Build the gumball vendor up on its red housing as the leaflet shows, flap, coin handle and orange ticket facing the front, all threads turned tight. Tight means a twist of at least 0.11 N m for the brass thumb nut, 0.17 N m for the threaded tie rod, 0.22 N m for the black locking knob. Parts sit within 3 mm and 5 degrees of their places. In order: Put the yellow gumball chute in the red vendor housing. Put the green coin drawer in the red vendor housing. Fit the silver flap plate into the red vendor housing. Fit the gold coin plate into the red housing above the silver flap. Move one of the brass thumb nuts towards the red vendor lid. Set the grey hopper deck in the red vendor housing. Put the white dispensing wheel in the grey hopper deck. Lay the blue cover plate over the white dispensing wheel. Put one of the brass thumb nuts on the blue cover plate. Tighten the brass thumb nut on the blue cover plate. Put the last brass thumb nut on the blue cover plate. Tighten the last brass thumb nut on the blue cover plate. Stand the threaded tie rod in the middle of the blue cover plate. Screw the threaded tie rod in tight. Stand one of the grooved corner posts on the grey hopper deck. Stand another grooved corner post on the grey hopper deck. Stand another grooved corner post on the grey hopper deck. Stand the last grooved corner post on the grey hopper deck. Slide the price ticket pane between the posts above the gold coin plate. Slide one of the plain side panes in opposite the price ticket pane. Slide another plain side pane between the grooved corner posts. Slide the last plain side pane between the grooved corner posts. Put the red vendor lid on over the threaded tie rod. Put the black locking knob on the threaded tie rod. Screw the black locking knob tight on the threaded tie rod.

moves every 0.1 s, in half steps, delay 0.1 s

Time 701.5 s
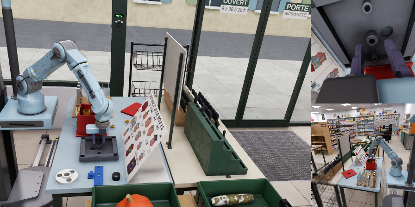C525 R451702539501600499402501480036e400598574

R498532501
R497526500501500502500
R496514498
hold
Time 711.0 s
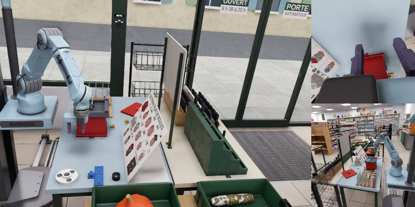C525 R429682519500600500400500491050e384588568

R496534395499504498500
R499534398500504500500
R499536398500504500500
R499544411
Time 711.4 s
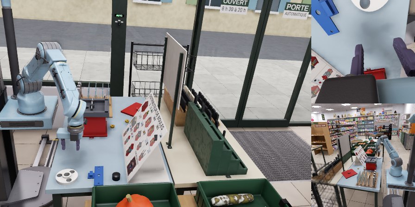C525 R429689499500600500400500494050e386598557

R499556435499502498500
R500562460
R501550483
R499532496
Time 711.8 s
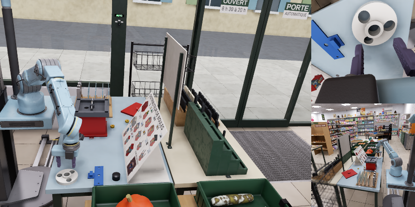C525 R428702484500600500400500495050e388615545

R500516500
hold
hold
hold
hold
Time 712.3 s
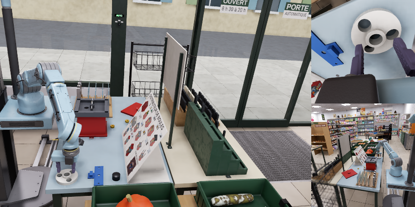C525 R429704484501600499400501495050e388616545

R498512501498502501500
R497524500
R496524498
R493516498501500502500
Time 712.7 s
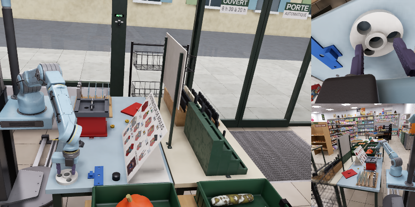C525 R428708484500600498400500496050e389618545

R496508501
hold
R500500500500500500460
R500500500500500500460
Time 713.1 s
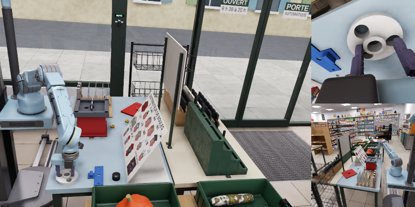C525 R427709484499600499400499496049e389618544

R500500500500500500460
R500500500500500500460
hold
hold
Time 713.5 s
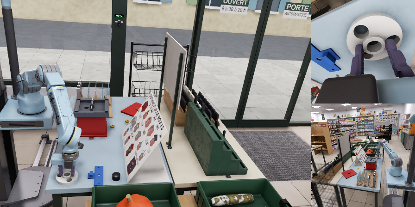C525 R427709484499600499400499496037e389618544

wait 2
R500482500
R501462502
R501434507
R500416516
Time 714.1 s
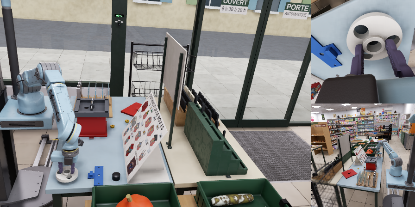C525 R428704484499600499400499496037e389616545

R500410534
R502414554500498500500
R503428574500496500500e482422555
R504442587e482426561
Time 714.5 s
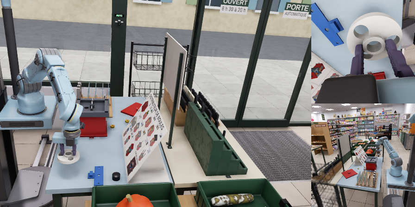C525 R428683495500600499400500495037e385598556

R506456595500496500500e487434564
R506464601e487438567
R504468602501496502500
R504470602501496502500
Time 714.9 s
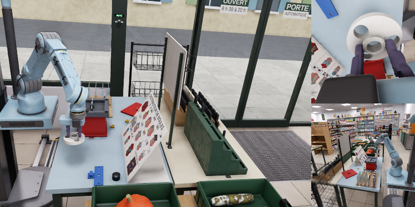C525 R429676514500600498400500493037e382587567

R506470601500496500500
R504468600500496500500
R504468602501496502500
R505470604501496502500
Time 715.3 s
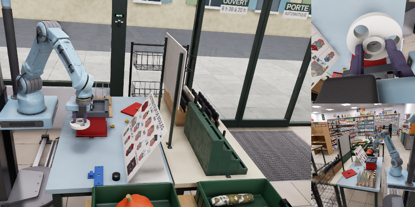C525 R430669536500600498401500490037e379577582

R504470600500496500500
R504470600500496500500
R506470601
R506470601501496502500
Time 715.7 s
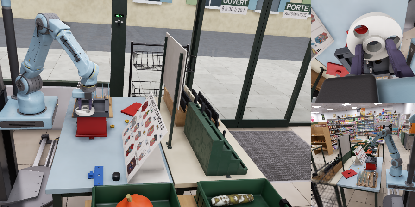C525 R431662561500600498401500487037e372568598

R504468602
R504472600502496499500
R505482597502496499500
R503500585500496500500
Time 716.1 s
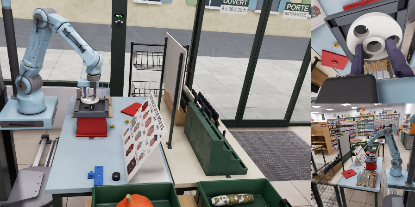C525 R432656583501600499401501484037e365564607

R503530556
R502554527
R501554507e526512488
R501538502
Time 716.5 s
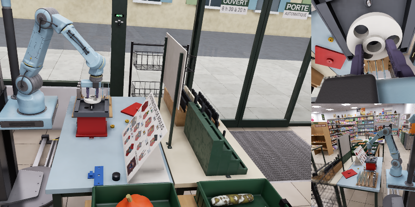C525 R433665591501600499401500483037e369565608

R499520498
R500506500
hold
hold
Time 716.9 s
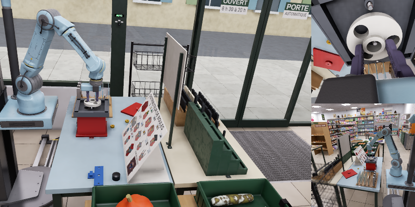C525 R433668591501600499401501483037e370566608

R500500500
R497502500
R496506498501498502500
R497510497
R499512498
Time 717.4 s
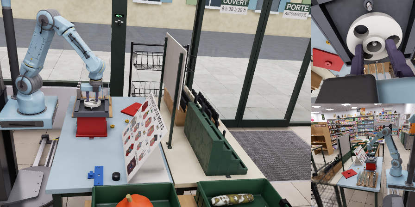C525 R432669591500600499402500482037e371566607

R500510500
R500510500
R500510500
R500510500
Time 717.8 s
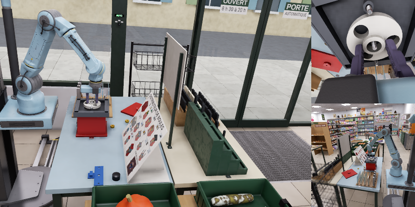C525 R432671591500600499402500482037e372567607

R500510500
R500510500
R500510500
R500508500
